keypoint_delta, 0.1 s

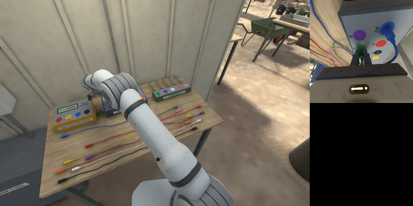R -241 645 633, 45 87 21, -40 -1 92, 12. Base. Camera 732, 0 72 69, 100 0 0

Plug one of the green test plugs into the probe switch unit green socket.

R500515500495500511505500489 B500500500
